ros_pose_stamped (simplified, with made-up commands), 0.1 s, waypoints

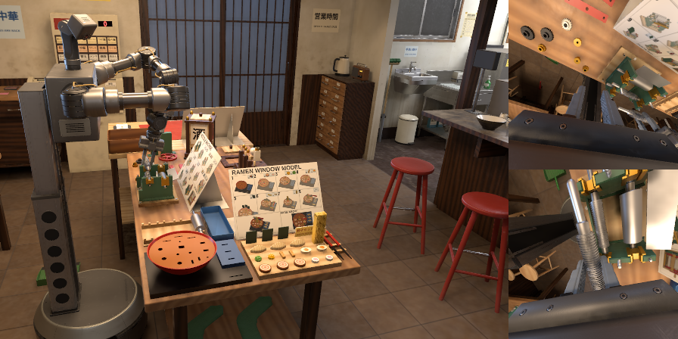R 329 -47 204, -26 -1 -97, 97 0 -26, 27. L 425 220 283, -32 -10 -94, 28 -96 0, 30. Base. Camera 215 -1938 941, 30 87 -38, 95 -31 4
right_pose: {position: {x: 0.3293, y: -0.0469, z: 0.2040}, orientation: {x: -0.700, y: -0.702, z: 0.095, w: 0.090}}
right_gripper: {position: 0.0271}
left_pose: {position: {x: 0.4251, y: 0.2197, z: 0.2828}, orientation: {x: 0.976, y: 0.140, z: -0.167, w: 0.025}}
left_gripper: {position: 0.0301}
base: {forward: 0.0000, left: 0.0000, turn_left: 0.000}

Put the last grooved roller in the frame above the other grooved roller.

right_pose: {position: {x: 0.3338, y: -0.0011, z: 0.1690}, orientation: {x: -0.703, y: -0.704, z: 0.071, w: 0.072}}
right_gripper: {position: 0.0014}
left_pose: {position: {x: 0.4243, y: 0.2194, z: 0.2831}, orientation: {x: 0.974, y: 0.147, z: -0.171, w: 0.024}}
